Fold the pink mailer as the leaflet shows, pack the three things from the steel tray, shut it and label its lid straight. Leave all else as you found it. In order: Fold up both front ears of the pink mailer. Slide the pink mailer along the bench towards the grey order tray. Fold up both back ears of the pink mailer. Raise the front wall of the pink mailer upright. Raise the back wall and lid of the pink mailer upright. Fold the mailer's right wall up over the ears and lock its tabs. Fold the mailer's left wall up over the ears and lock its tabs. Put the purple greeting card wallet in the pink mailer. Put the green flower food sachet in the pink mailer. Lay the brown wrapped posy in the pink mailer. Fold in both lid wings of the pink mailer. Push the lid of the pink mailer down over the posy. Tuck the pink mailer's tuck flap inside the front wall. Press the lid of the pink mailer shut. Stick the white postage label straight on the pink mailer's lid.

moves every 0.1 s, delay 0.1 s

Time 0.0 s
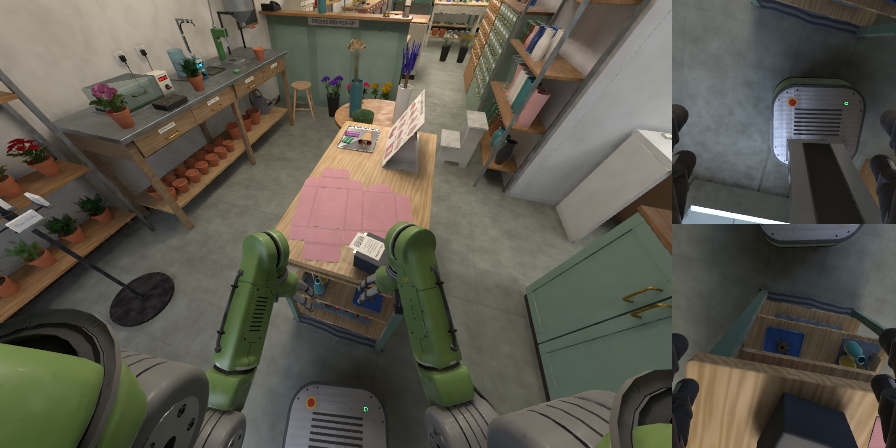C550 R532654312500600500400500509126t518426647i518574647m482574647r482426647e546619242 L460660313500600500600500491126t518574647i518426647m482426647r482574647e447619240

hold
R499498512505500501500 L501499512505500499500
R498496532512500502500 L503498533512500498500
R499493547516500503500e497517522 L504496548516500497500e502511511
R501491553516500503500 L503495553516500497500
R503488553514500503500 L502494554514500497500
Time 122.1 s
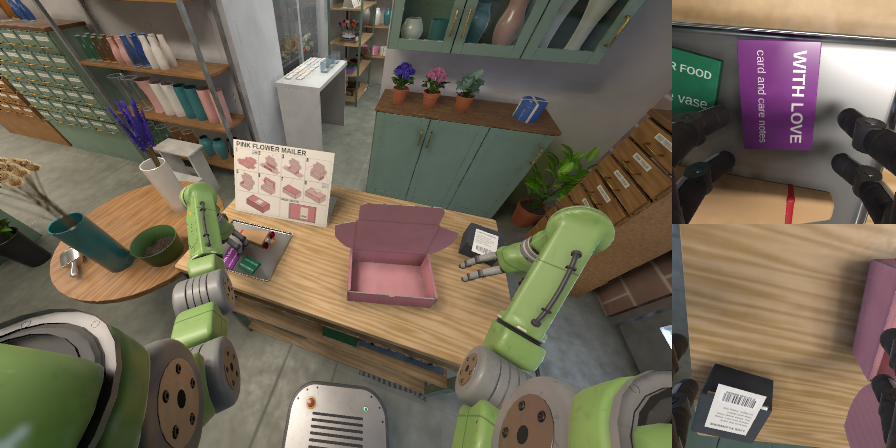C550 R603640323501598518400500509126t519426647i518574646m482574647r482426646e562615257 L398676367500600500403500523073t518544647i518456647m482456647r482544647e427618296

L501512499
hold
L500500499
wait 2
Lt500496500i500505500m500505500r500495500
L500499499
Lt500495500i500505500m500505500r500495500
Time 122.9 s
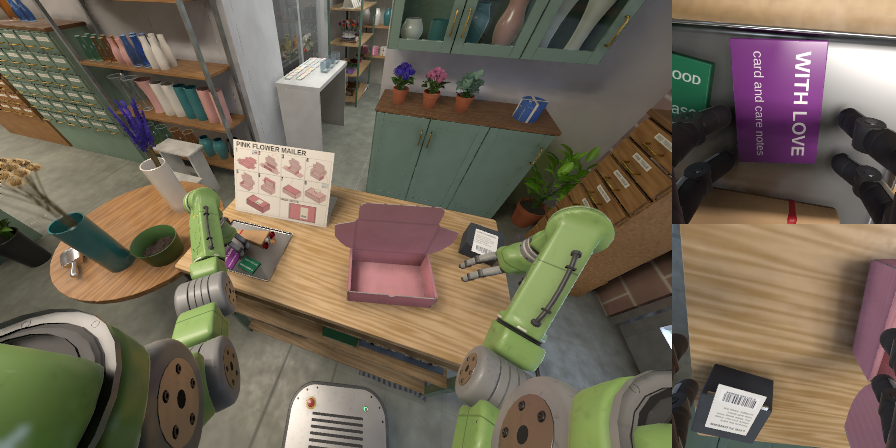C550 R603640323501598518400500509126t519426647i518574646m482574647r482426646e561615257 L398679368500600500403500523069t518542647i518457647m482458647r482543647e427619296

L500498499t500495500i500505500m500505500r500495500
Lt500495500i500505500m500505500r500495500
L500498499t500495500i500505500m500505500r500495500
L500498499t500495500i500505500m500505500r500495500
L500498499t500494500i500505500m500505500r500495500
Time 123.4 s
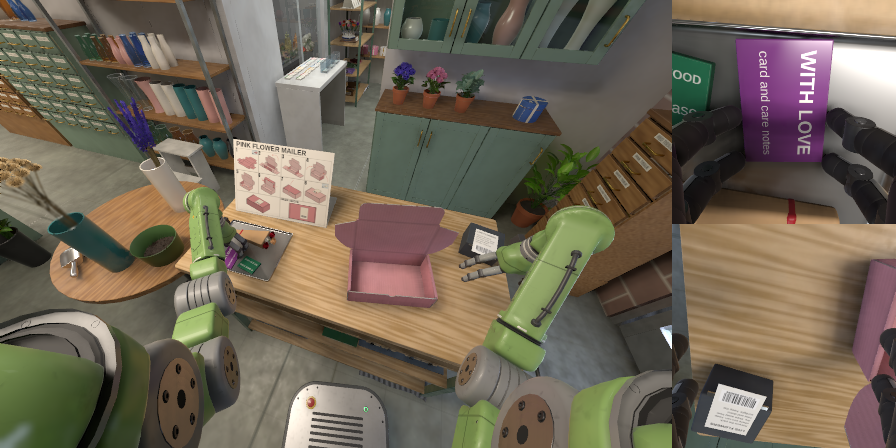C550 R603640323501598518400500509126t519426647i518574646m482574647r482426646e562615257 L398679367500600500403500523056t518535647i518464647m482464647r482536647e427619296

L500498499t500500499i500499500m500501500r500495500
Li500499500r500495500
L501499499m500499500r500495500
Lt500501500r500495500
Lr500495500
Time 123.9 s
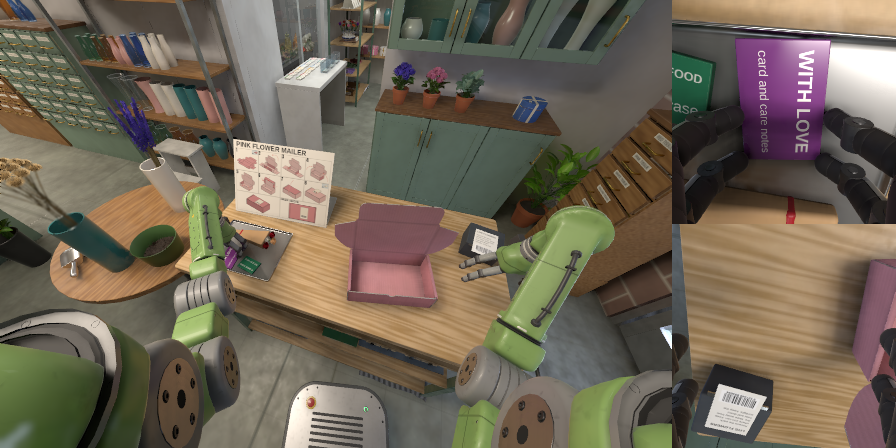C550 R603640323501598518400500509126t519426647i518574646m482574647r482426646e562615257 L398678368500600500403500523054t518535646i518464647m482466647r482530647e427619296

Lr500495500
Lr500495500
Lr500495500
Lt500497500i500505499m500505499r500496499
Lt500493499i500510498m500510498r500492497
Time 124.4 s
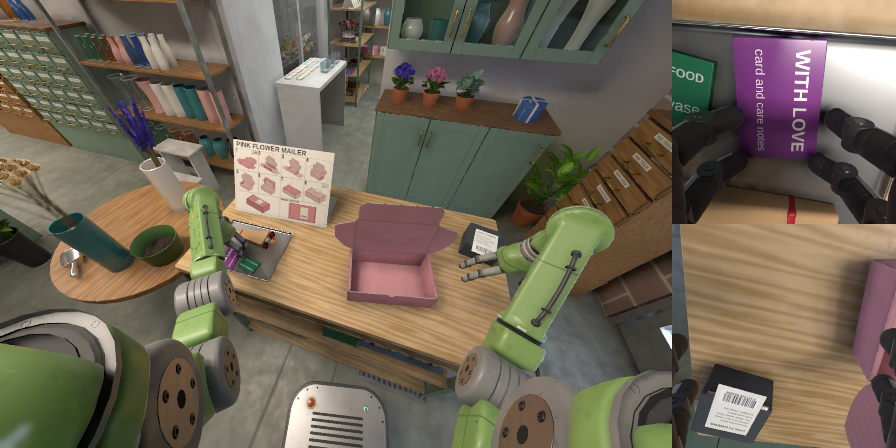C550 R603640323501598518400500509126t519426647i518574646m482574647r482426646e562615257 L398678368500600500403500523054t518535646i518464647m482465647r482526647e427619296

Lt500490498i500515497m500516497r500487495
Lm500515497
Li500512498
Lt500499500r500483496
hold
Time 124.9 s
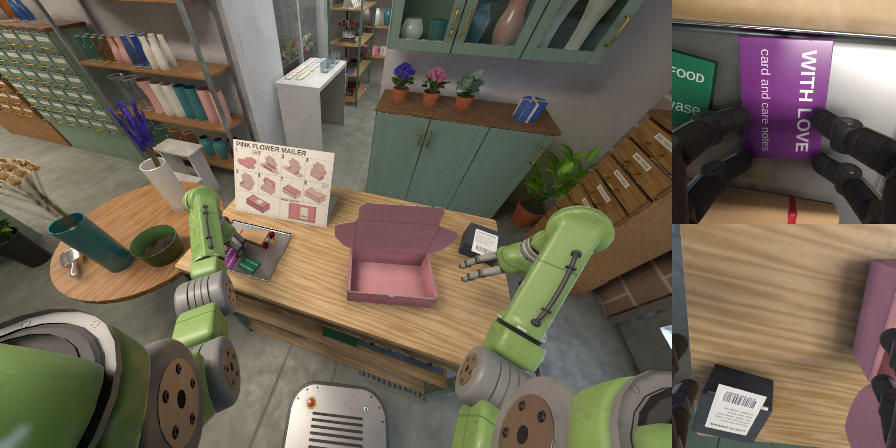C550 R603640323501598518400500509126t519426647i518574646m482574647r482426646e561615257 L398678368500600500403500523039t518525645i518470646m482469646r482530647e427619296

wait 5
L500496499
L500491498
L500483499
L500478499
L500473499
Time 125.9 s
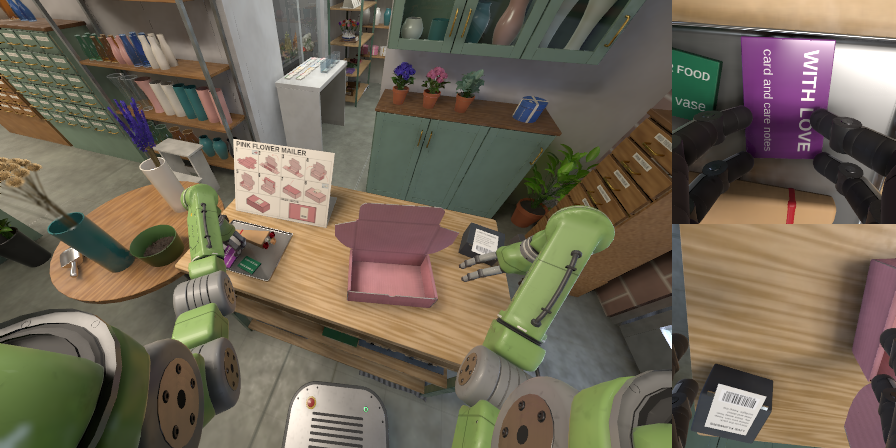C550 R603640323501598518400500509126t519426647i518574646m482574647r482426646e562615257 L398673367500600500403500523038t518525645i518470646m482470646r482531647e427617296

L500472499
L500481499
hold
hold
hold
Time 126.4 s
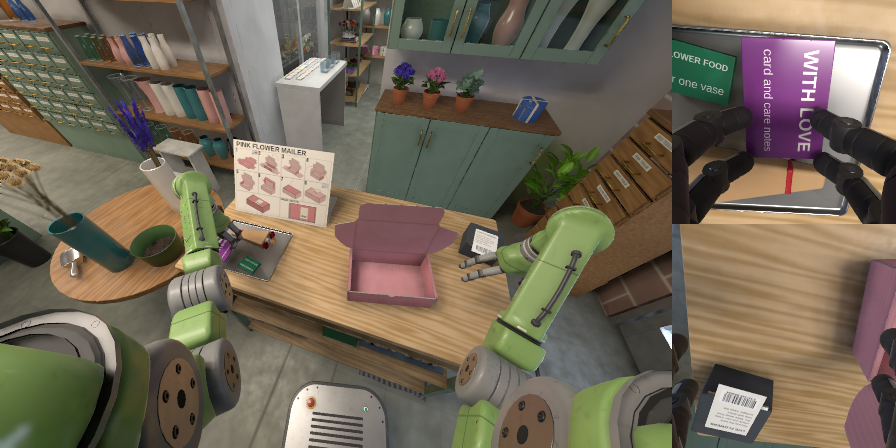C550 R603640323501598518400500509126t519426647i518574646m482574647r482426646e562615257 L398665367500600500403500523038t518525645i518470646m482470646r482531647e427614297

hold
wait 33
L517492485500492500500e510507487
L534485472500484500500
L540483465500481500500
L541483465500481500500
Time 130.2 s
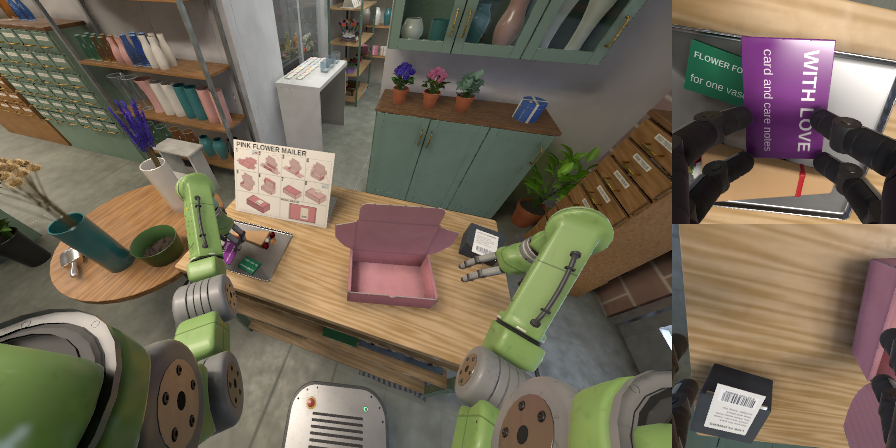C550 R603641322501598518400500509126t519426647i518574646m482574647r482426646e562616257 L407661360500600501400500508038t518525645i518470646m482470646r482531647e434616286

L542485469499481499500
L542488474499481499500
L543492480499481499500
L545494484499481499500e515496483
L547496488499480499500e513501489
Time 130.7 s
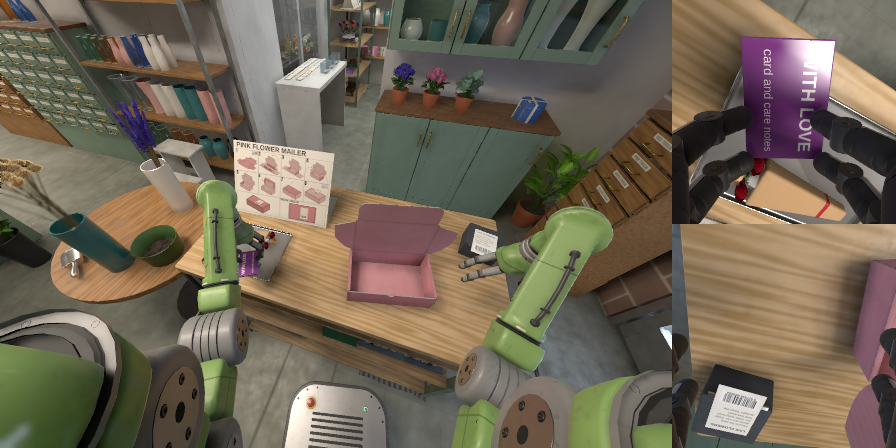C550 R603641323501598518400500509126t519426647i518574646m482574647r482426646e561616258 L429655347499600501404499473038t518525645i518470646m482470646r482531647e444614272

L548497492499480499500e512502494
L549498494499481499500e512500496
L548499494500481499500e511500498
L548499494500481499500e511501499
L548498493500481499500e512499501
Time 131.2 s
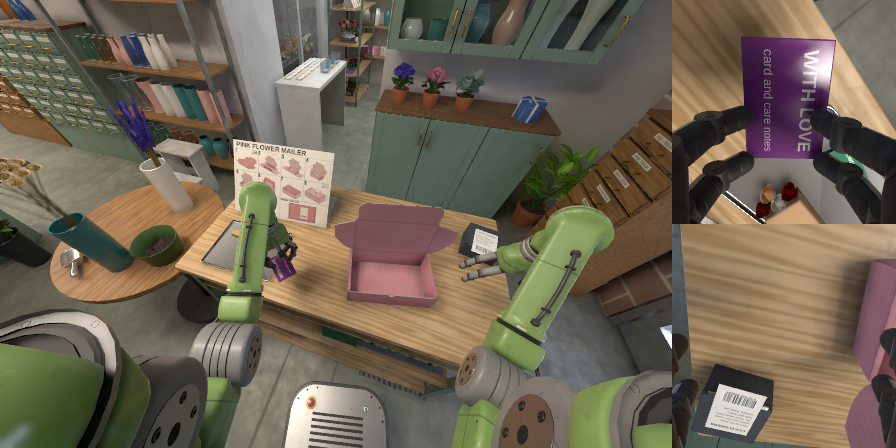C550 R603640323501598518400500509126t519426647i518574646m482574647r482426646e561615257 L455653343499600501420499440038t518525645i518470646m482470646r482531647e450614269

L548498493500481499500e512498502
L548498494500481499500e513498504
L547498494500482499500e513496505
L547498494500482499500e514495506
L547499494500481499500e516496508
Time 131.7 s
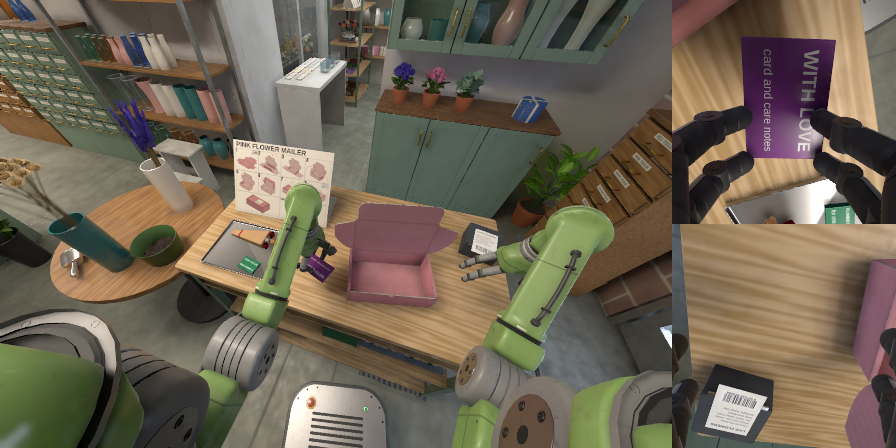C550 R603641323501598518400500509126t519426647i518574646m482574647r482426646e561615257 L482653340499600500445500416038t518525645i518470646m482470646r482531647e458612271

L547499494500481498500e517496508
L547498494500481498500e518495508
L547498494500481499500
L547498494500481500500
L544497494501482499500
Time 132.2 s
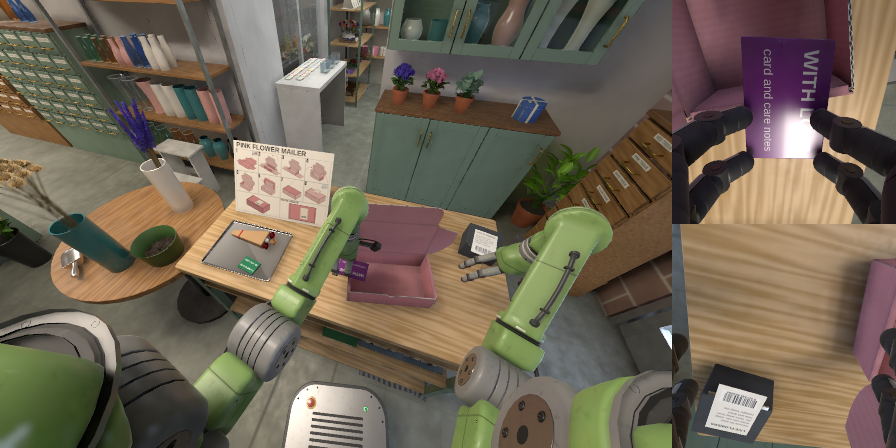C550 R603641323501598518400500509126t519426647i518574646m482574647r482426646e561616257 L508653337499600500478499402038t518525645i518470646m482470646r482531647e469609276

L527498496501489499500
hold
hold
hold
hold
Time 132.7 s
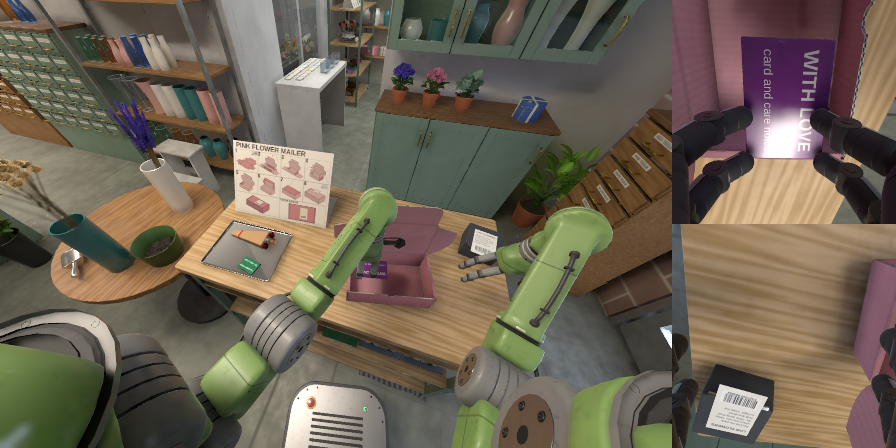C550 R603641323501598518400500509126t519426647i518574646m482574647r482426646e561616257 L518652336499600500491500400038t518525645i518470646m482470646r482531647e471607277

hold
hold
L499499500
hold
L498499499
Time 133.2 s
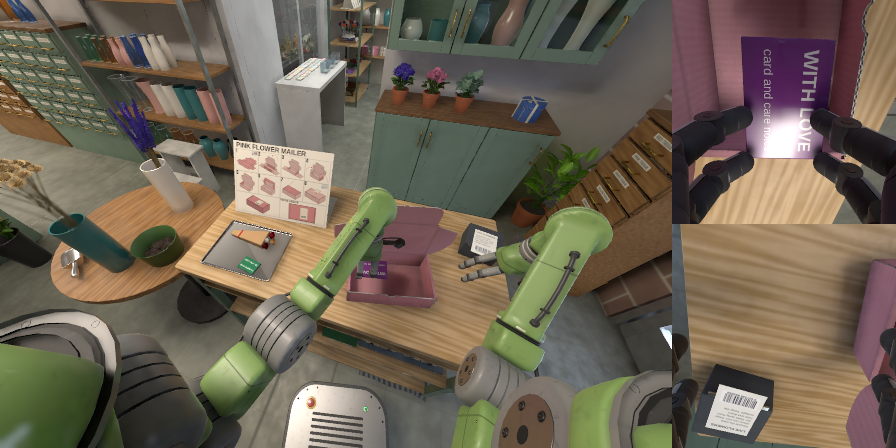C550 R603641323501598518400500509126t519426647i518574646m482574647r482426646e561616257 L518652337500600500491500400038t518525645i518470646m482470646r482531647e471607277

hold
hold
hold
hold
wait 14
L499514505
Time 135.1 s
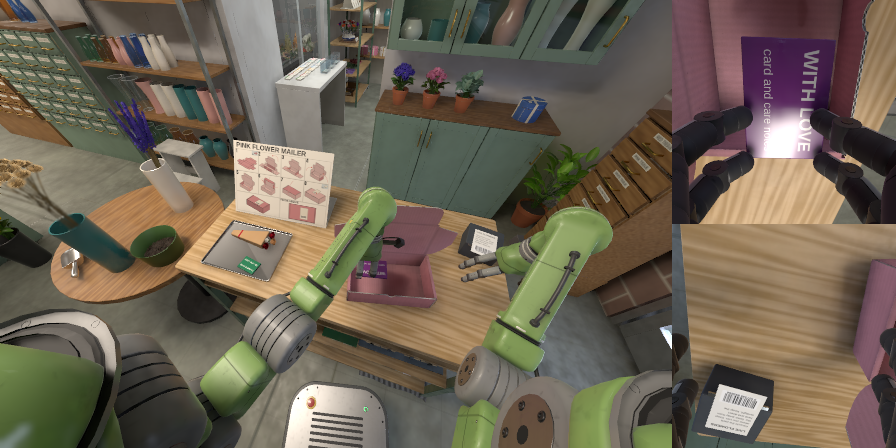C550 R603641323501598518400500509126t519426647i518574646m482574647r482426646e561616257 L518652337500600500491500400038t518525645i518470646m482470646r482531647e472607277

L500528511
L500535510
L499536505
L499535501
L499532498
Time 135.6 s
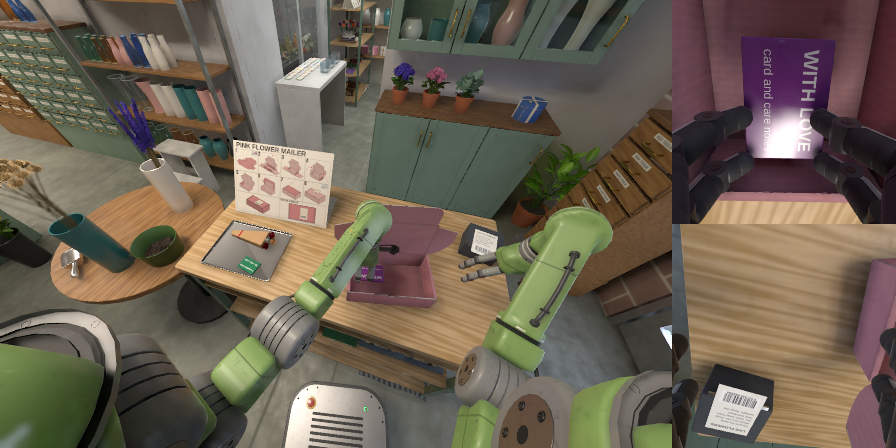C550 R603641323501598518400500509126t519426647i518574646m482574647r482426646e561616257 L518670340499600500491500400038t518525645i518470646m482470646r482531647e472615279

L499525498e499515499
L499518499
L499509499
hold
hold
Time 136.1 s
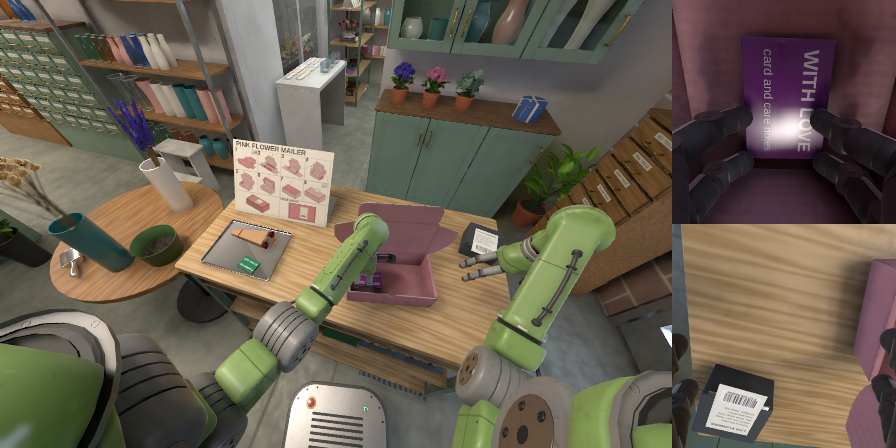C550 R603640323501598518400500509126t519426647i518574646m482574647r482426646e561615257 L518678340500600500491500400038t518525645i518470646m482470646r482531647e472619278

hold
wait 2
L499499500
Lm500510498
Lt500503501i500505499m500506499r500487497
Lt500510502i500497500m500497500r500499499
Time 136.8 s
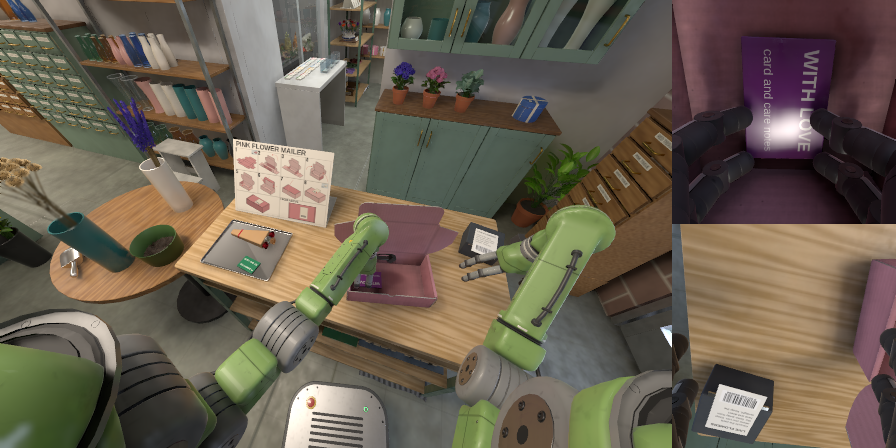C550 R603640323501598518400500509126t519426647i518574646m482574647r482426646e561615257 L518678340500600500491500400039t518525645i518470646m482470646r482531647e472619278

Lt500515501i500489500m500490500r500509499
Lt500513501i500487501m500488501r500512500
Lt500508500m500490500
Li500496500m500495500r500506500
hold
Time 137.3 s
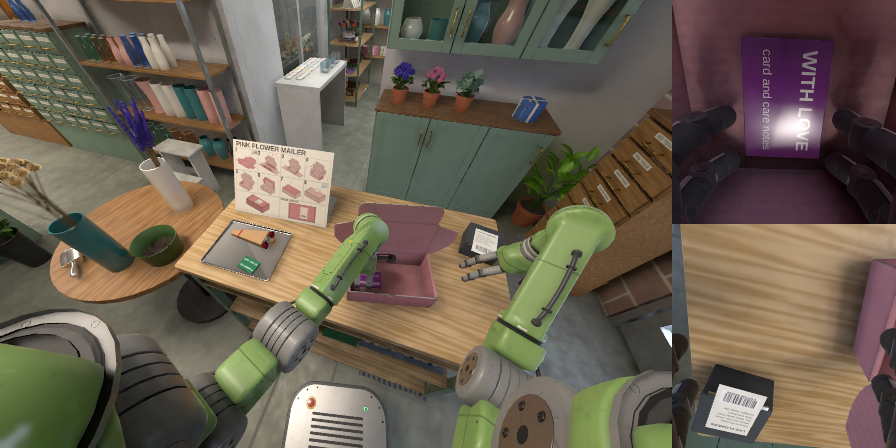C550 R603640323501598518400500509126t519426647i518574646m482574647r482426646e561615257 L518678340500600500491500400067t518542646i518458647m482458647r482542647e472619278

hold
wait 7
L499482499
L499464499
L499457498
L498458496
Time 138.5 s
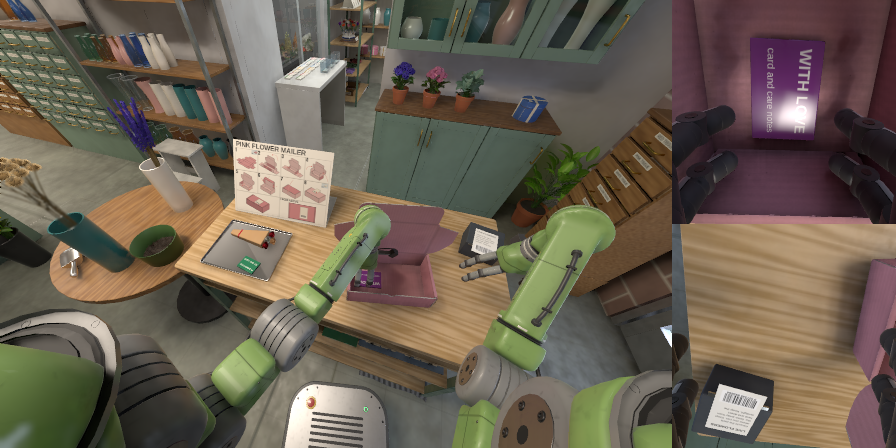C550 R603640323501598518400500509126t519426647i518574646m482574647r482426646e561615257 L518666340500600501491501400067t518542646i518458647m482458647r482542647e472614278

L496460488500501500500
L492466482499503500500
L482479488499508500500
L473492497499514500500
L468499504499517501500
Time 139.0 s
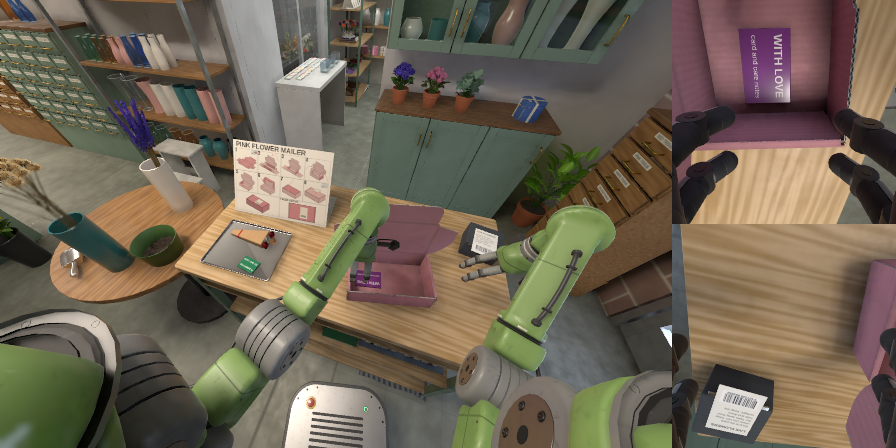C550 R603640323501598518400500509126t519426647i518574646m482574647r482426646e561615258 L511651336501600500479500402068t518542646i518458647m482458647r482542647e467608274

L466501507500518501500
L466501507500518500500
L466501506500518500500
L466501505500518501500
L467501505500518501500
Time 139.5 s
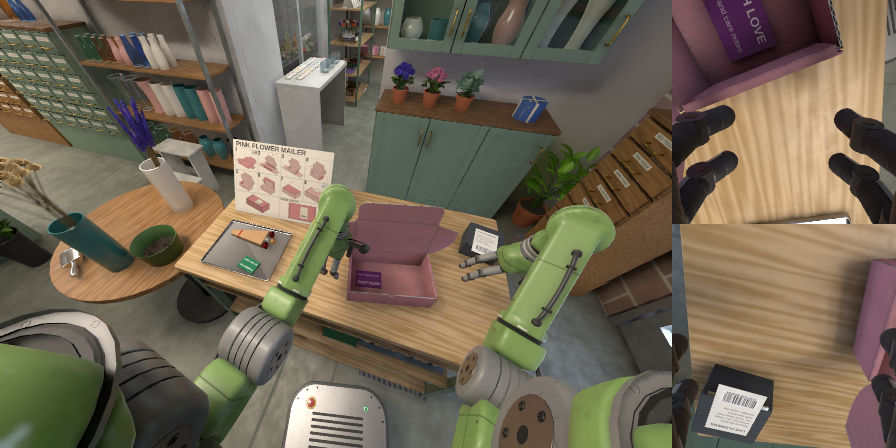C550 R603640323501598518400500509126t519426647i518574646m482574647r482426646e561615257 L495652339501600500450501413068t518542646i518458647m482458646r482542647e462610273

L467501506500518500500
L466501507500518500500
L466501507500518501500
L467500506500518501500
L467500506500518501500
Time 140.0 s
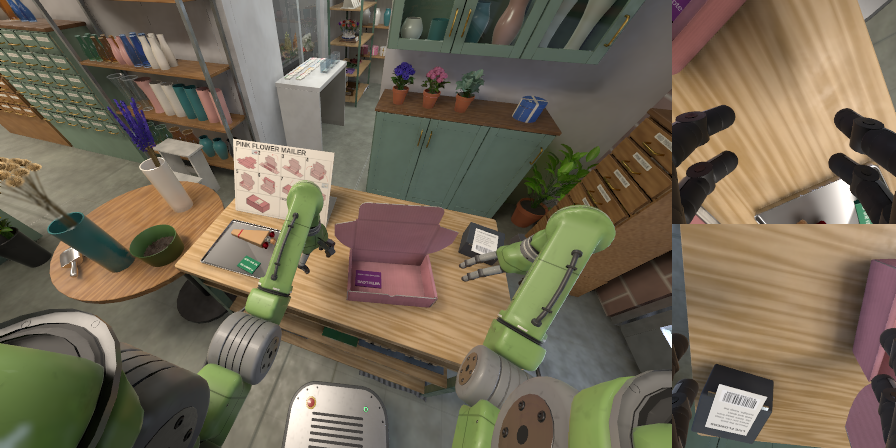C550 R603640323501598518400500509126t519426647i518574646m482574647r482426646e561615257 L475653343500600500422500438068t518542646i518458647m482458646r482542647e455614272

L467500506500518500500
L467500506501518500500e491501502
L466501506501518501500
L466501506500518501500
L467500506500518500500e491499506
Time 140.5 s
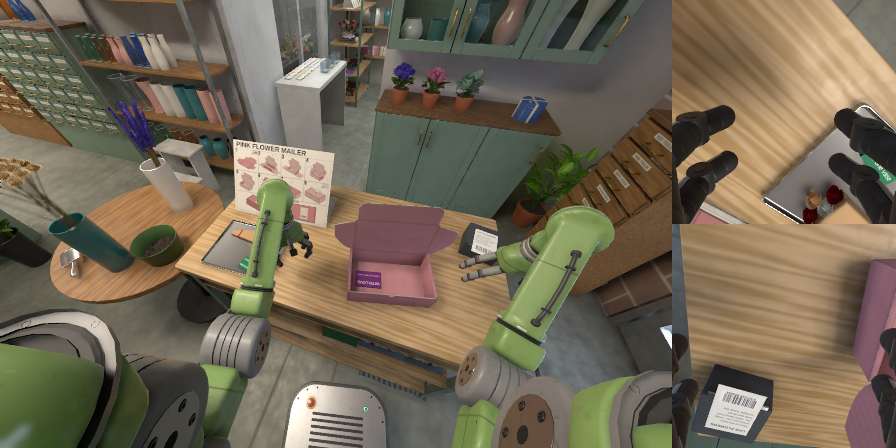C550 R603640323501598518400500509126t519426647i518574646m482574647r482426646e561615257 L457654347500600500405500468068t518542646i518458647m482458647r482542647e450616274

L467500506500518500500e491497505
L467500507501518501500e491497506
L467501506501518501500e491498507
L467500506500518500500e490497508
L467501506500518501500e490498509
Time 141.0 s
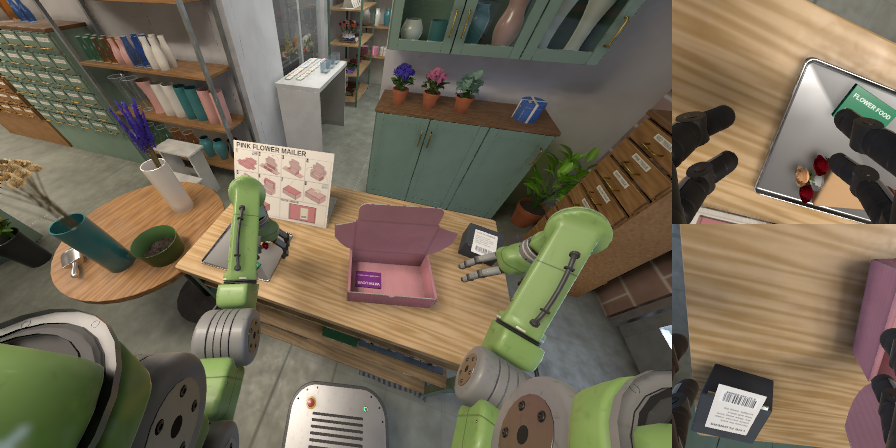C550 R603641323501598518400500509126t519426647i518574646m482574647r482426646e561616257 L441655351500600500400501498068t518542646i518458647m482458646r482542647e446615277

L467500506501518501500e490498509
L467500506501518500500e489498510
L468500506500519500500e488497511
L468500506500519501500e488498511
L469500505501517501500
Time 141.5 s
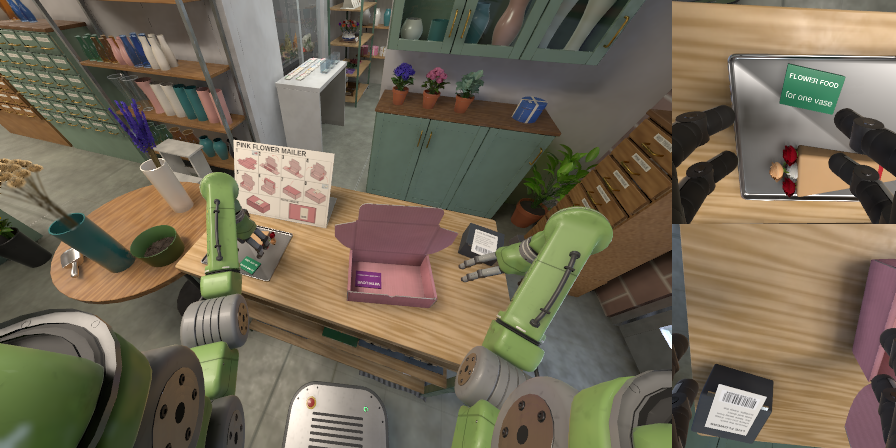C550 R603641323501598518400500509126t519426647i518574646m482574647r482426646e561616257 L421655355501600499407501536068t518542646i518458647m482458647r482542647e439613283

L481500503501510501500
hold
L500499499
L501499498500500500500
hold
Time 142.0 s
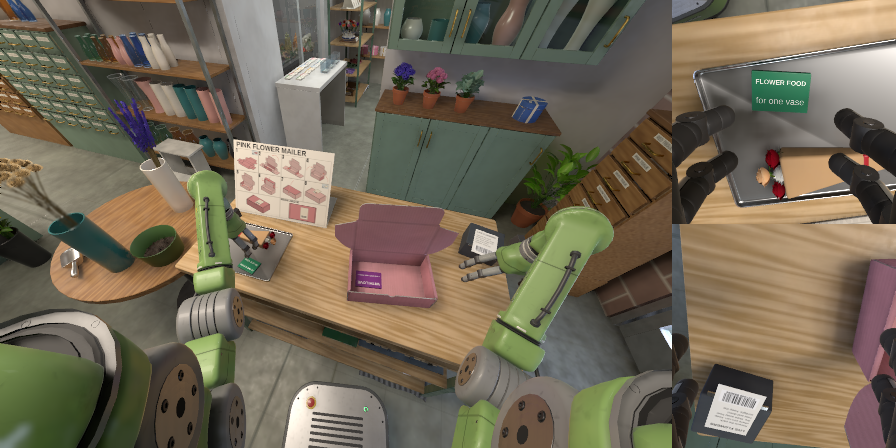C550 R603641323501598518400500509126t519426647i518574646m482574647r482426646e561616257 L417655356500600500410500544068t518542646i518458647m482458647r482542647e437613284

hold
hold
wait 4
L501518499500501500500t500506500i500494500m500495500r500505500
L501536498500502500500t500508500i500492500m500492500r500508500
L500540498
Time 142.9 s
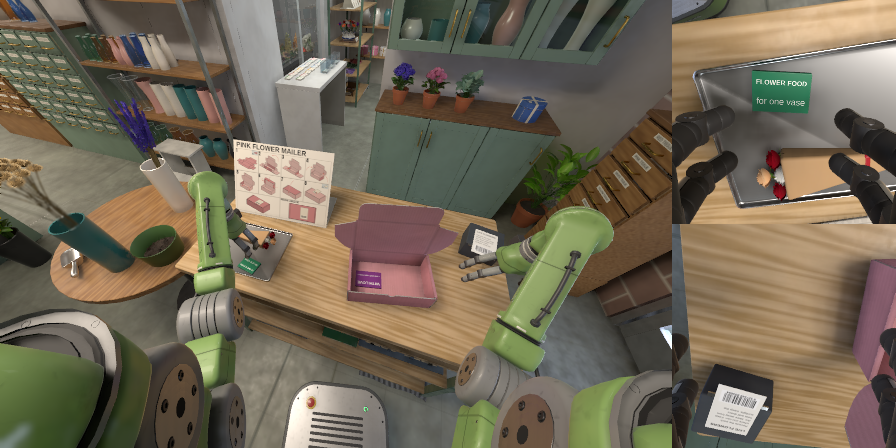C550 R603641323501598518400500509126t519426647i518574646m482574647r482426646e561616257 L417661356500600499411500545073t518545646i518456647m482456647r482544647e437618284

L500535498501501500500
L500528498501501500500
L500520498
L500516499
L500514499
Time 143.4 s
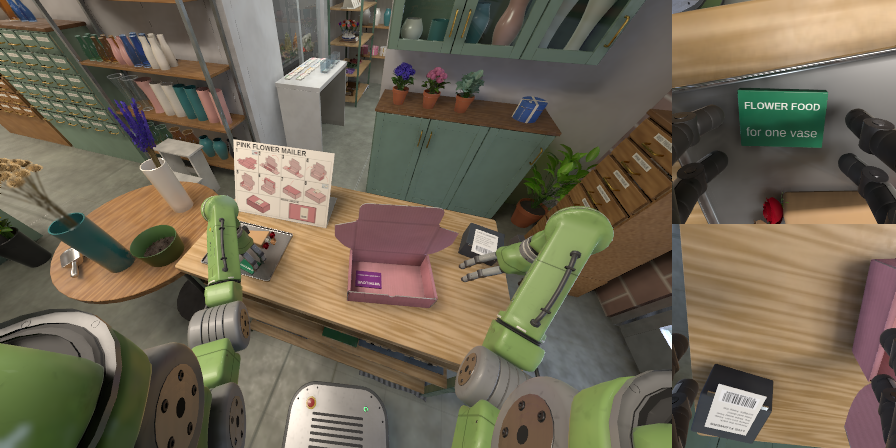C550 R603641323501598518400500509126t519426647i518574646m482574647r482426646e561616257 L417677355500600500411500546083t518550646i518451647m482450647r482550647e438625282

L500509499
hold
hold
Lt500496500i500503500m500503500r500498500
L500499499t500493500i500505500m500505500r500496500
L500498499t500494500i500505500m500505500
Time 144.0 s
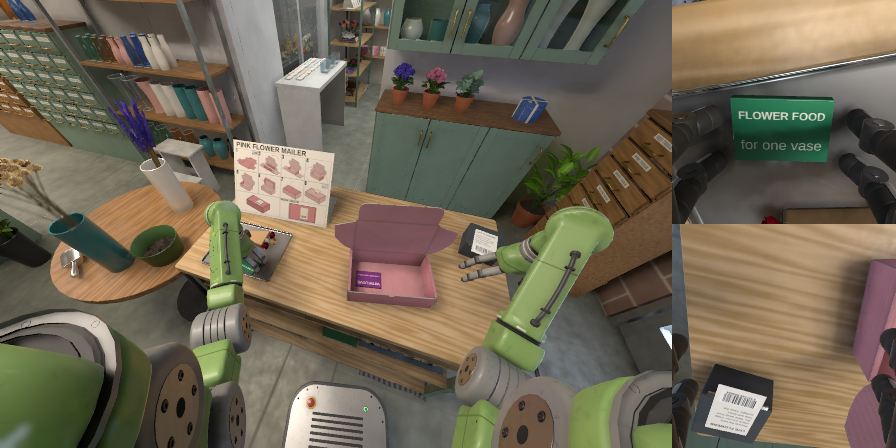C550 R603641323501598518400500509126t519426647i518574646m482574647r482426646e561616257 L417680355500600500411500546082t518549646i518451647m482450647r482550647e438626281

Lt500498500i500505500m500505500r500495500
L500498499i500505500m500505500r500495500
L500498499t500497500i500505500m500505500r500495500
L500498499t500495500i500505500m500505500r500495500
Li500505500m500505500r500495500
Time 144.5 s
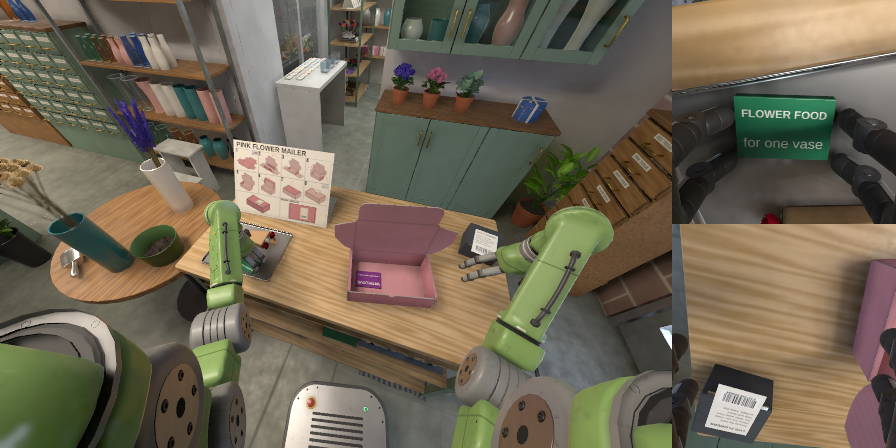C550 R603641323501598518400500509126t519426647i518574646m482574647r482426646e561616257 L417679355500600500411500546067t518542646i518459647m482459646r482542647e438626281

L500498499t500500501i500505500m500505500r500495500
Lt500499500i500502500m500502500r500499500
Lt500495499i500506499m500506499r500494499
Lt500493499i500508499m500508499r500492499
Lt500493499i500509499m500509499r500490499
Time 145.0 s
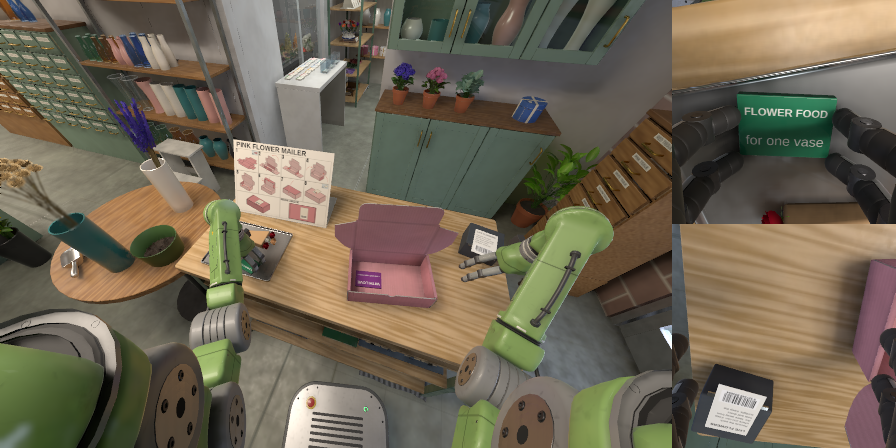C550 R603641323501598518400500509126t519426647i518574646m482574647r482426646e561616257 L417679355500600500411500546059t518538646i518464646m482464646r482538646e438625282

Lt500492499i500510499m500509499r500490499
Lm500509499
hold
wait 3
L500495499
L500488499t500497500
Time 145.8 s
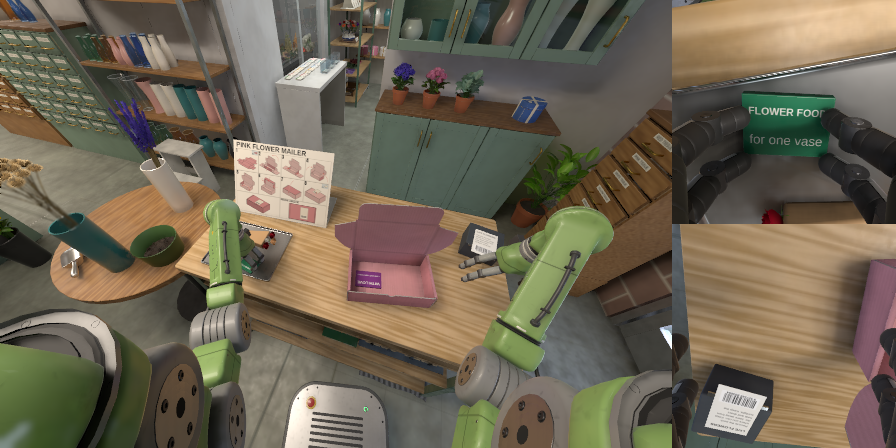C550 R603641323501598518400500509126t519426647i518574646m482574647r482426646e561616257 L417678355500600500411500546047t518532646i518469646m482468646r482534646e438625282

L500478499
L500470497
L503465491
L509465484
L518469479
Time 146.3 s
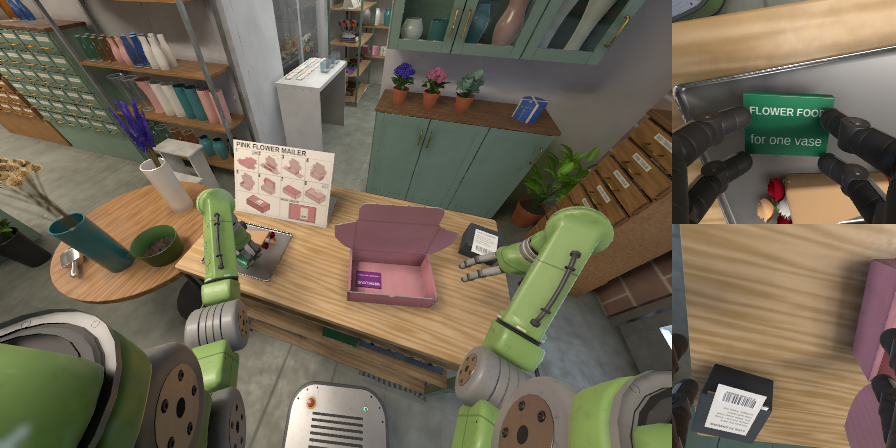C550 R603641323501598518400500509126t519426647i518574646m482574647r482426646e562615257 L418664353500600501411500546046t518532646i518470646m482469646r482534646e439619279

L527476477499499500500
L539486483499497500500
L548494490499496499500
L552498494499495499500
Re500499500 L552499495500495499500e513502495
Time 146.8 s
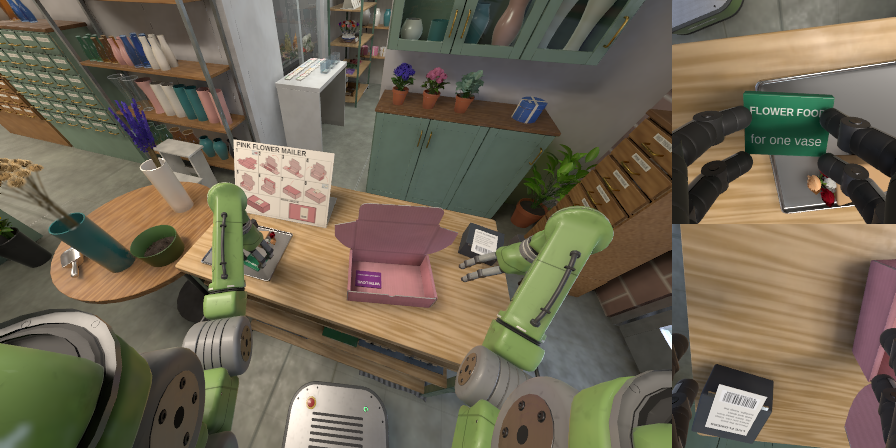C550 R603641323501598518400500509126t519426647i518574646m482574647r482426646e561616258 L437655345500600501409499542046t518532646i518470646m482469646r482534646e446614271

L552499494500496499500e513502497
L552499493499496499500e513500499
L552498493500495499500e513499501
L552498494500495499500e513499502
L551498494500496499500e514496504
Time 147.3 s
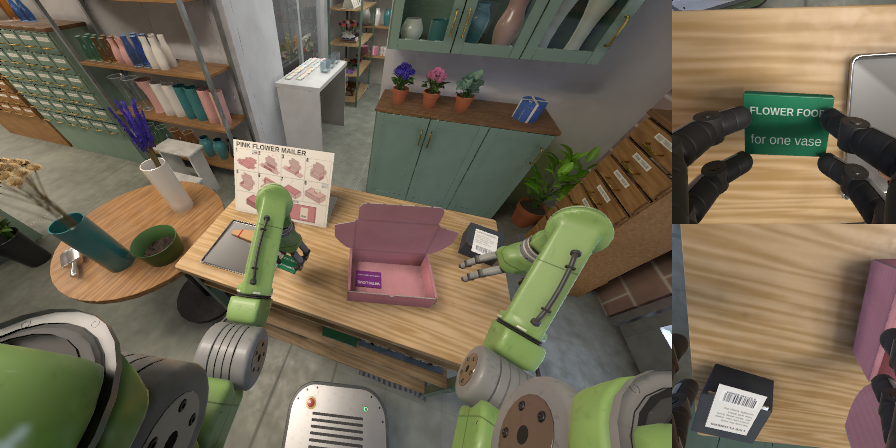C550 R603640323501598518400500509126t519426647i518574646m482574647r482426646e561615257 L466654342499600501406499534046t518532646i518470646m482469646r482534646e453614270

L551498494500496499500e515495506
L552498494500495499500
L551498494500495499500
L550498494500496499500
L551497494500496499500
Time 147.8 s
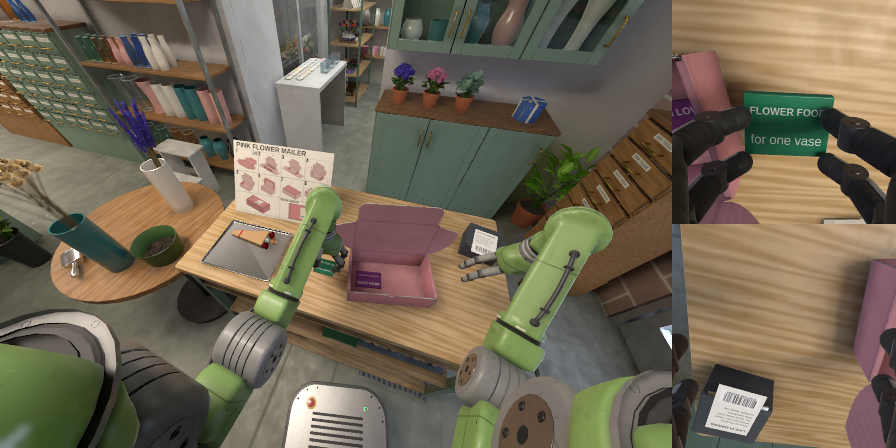C550 R603641323501598518400500509126t519426647i518574646m482574647r482426646e561615257 L494654339499600500403499525046t518532646i518470646m482469646r482534646e462611273

L551497494500495499500
L551498494500495499500
L550498494500496499500
L550497494500496499500
L550497494501496499500
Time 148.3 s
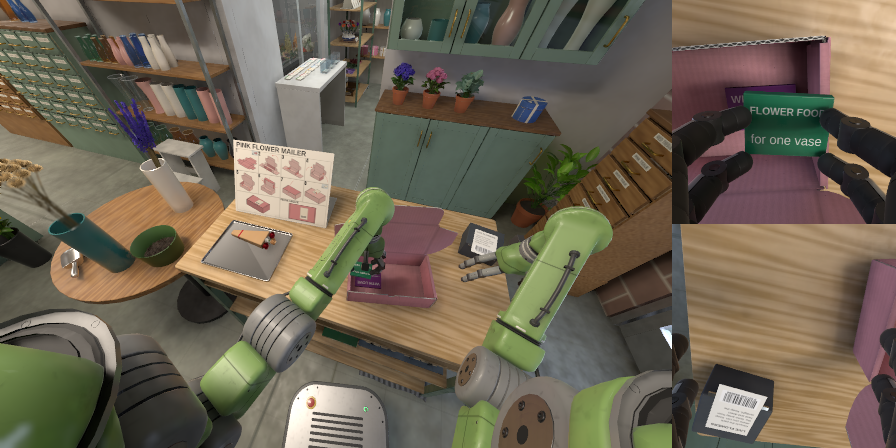C550 R603641323501598518400500509126t519426647i518574646m482574647r482426646e561615257 L522653337499600500401499517046t518532646i518470646m482469646r482534646e476606279

L551497494501496499500
L551498494500495499500
L547498495500495499500
L528498497
hold
